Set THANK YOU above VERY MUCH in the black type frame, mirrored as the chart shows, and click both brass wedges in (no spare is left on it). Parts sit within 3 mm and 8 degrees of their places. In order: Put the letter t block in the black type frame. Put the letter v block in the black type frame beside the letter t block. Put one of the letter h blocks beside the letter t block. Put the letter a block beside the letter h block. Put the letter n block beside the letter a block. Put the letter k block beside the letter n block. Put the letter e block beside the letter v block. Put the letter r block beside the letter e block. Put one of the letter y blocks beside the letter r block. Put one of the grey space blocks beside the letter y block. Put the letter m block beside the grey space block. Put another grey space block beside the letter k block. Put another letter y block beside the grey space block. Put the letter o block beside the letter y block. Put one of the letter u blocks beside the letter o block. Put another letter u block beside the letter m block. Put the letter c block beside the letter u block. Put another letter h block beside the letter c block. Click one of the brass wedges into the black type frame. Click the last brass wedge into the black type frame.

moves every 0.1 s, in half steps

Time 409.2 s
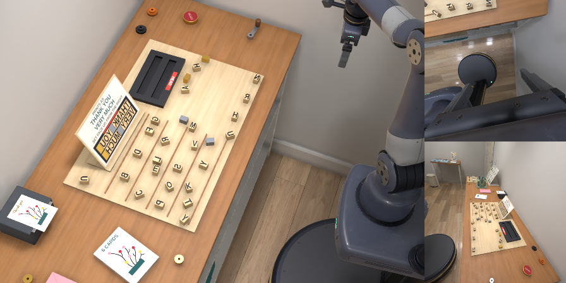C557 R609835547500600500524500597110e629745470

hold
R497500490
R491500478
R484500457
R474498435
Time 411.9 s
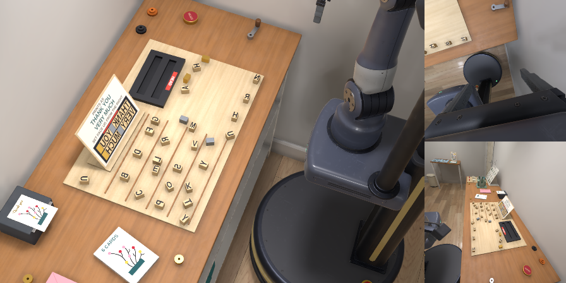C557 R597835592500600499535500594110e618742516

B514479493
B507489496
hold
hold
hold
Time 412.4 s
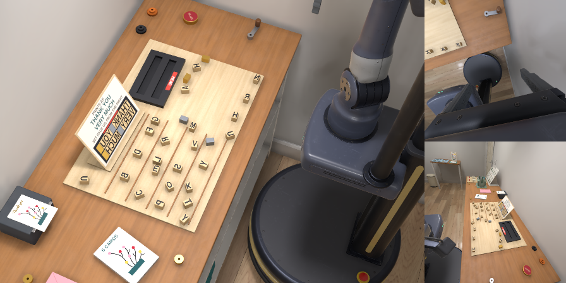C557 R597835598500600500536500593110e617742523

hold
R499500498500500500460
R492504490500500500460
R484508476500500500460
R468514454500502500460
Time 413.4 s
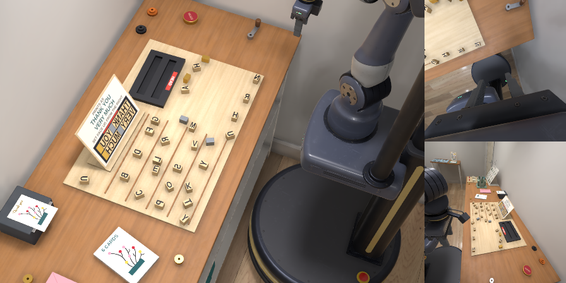C557 R578844572501600500545500589042e621742513

R427534393499518503500
R427536393498518501500
R427536393498518501500
R425536392499518503500
R425536392497518503500
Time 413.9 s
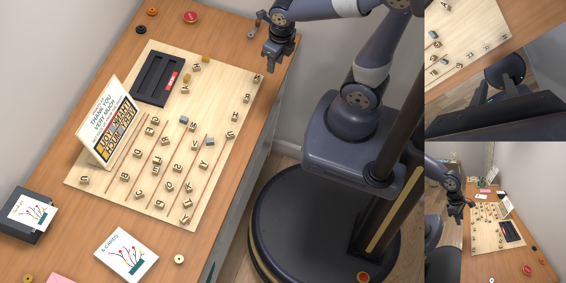C557 R558854542501600501559499580036e619742515

R425536392496520501500
R425536394498520501500
R425536392499518503500
R425534394497518503500
R425534394496518501500
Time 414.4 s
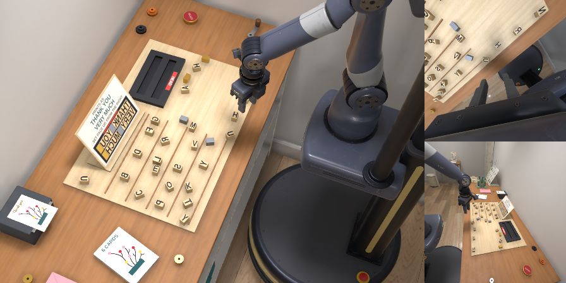C557 R538864513500600501573499569036e598744514

R425536392498518501500
R424536390499518503500
R425536392499518503500
R425536394498520501500
R425534394498518501500
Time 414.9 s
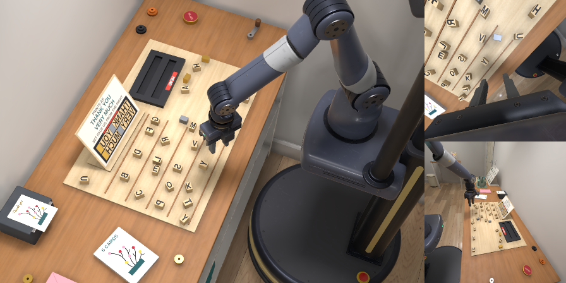C557 R518874483501600501584499555036e575755501

R428534395498516501500
R435532405498512501500
R442528418499508503500
R457520440
R470512459
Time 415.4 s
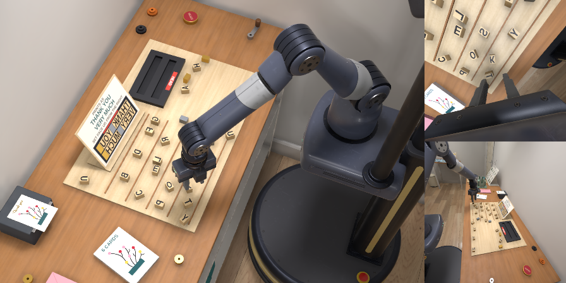C557 R502882459500600501589499546036e561769487

R482508477498500501500
R490504489
hold
hold
R503500501
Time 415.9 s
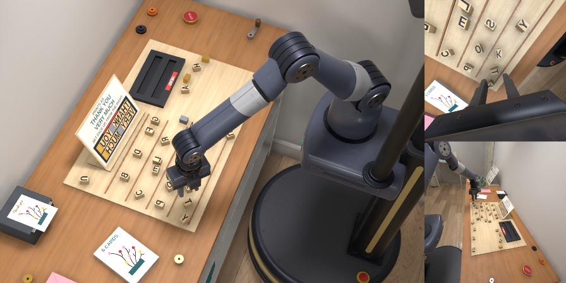C557 R499883455500600500589500546036e559772485

hold
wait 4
R503496503
hold
hold
hold
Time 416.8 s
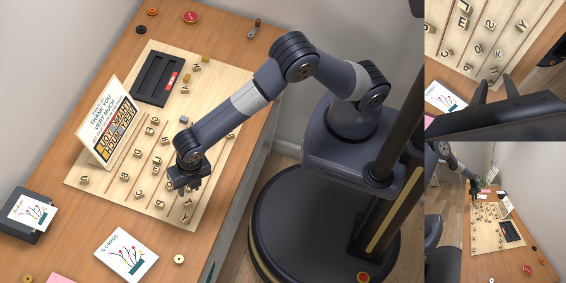C557 R499883456500600500589500546036e559771485

R501510502
R501526502
R499548503
R499562503
R498556501
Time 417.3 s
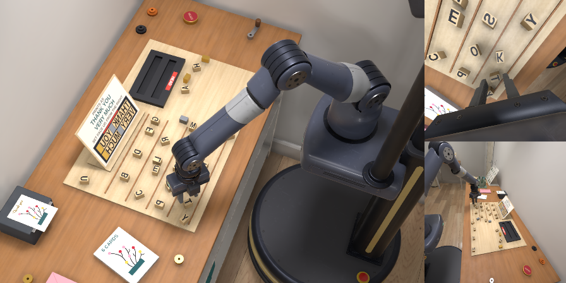C557 R499895456500600500589499546036e555777483

R500542500498498501500
R503526501
R503514501
R503506501
hold
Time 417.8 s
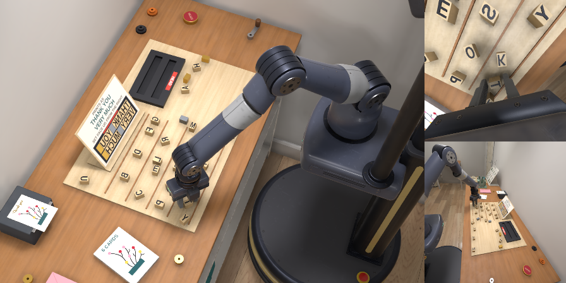C557 R499900456500600500588500547036e552781482

hold
R501498502500500500479
hold
hold
hold
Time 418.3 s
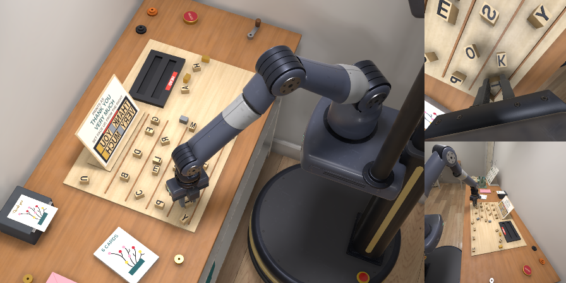C557 R498900456500600500588500547024e552781482

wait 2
R503484501
R503468501
R500452506
R498446520500502500500
R489452550500508500500
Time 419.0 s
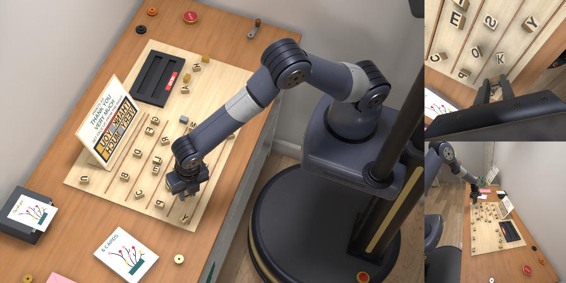C557 R498891458500600500588500547024e555775485

R478466581500516500500
R472482606500526500500
R467492624500532500500
R465498631502534499500
R465498631503536501500
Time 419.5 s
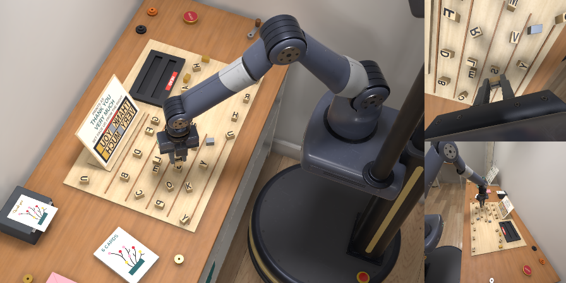C557 R490887487501600499597500524024e553772501

R465498631501536502500
R466498633500536500500
R467498631502536499500
R466498629503534501500
R465498629501536502500
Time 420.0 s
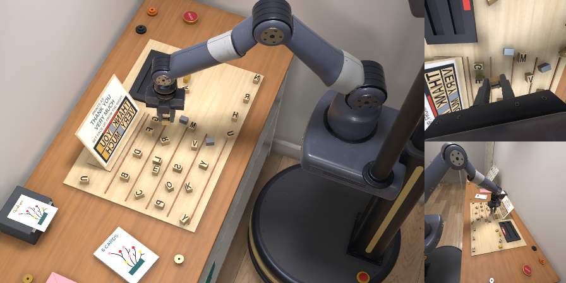C557 R481887519500600500600500493024e548777519

R466498627500534500500
R472500614500526500500
R475504599503518501500
R482512567503510501500
R490520541
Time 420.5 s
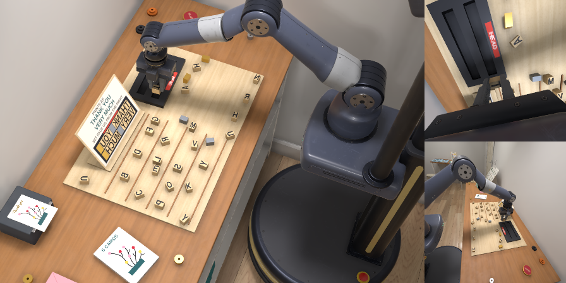C557 R472888550500600500595500468024e543786533

R496518520
R499512504
hold
R502502499
hold
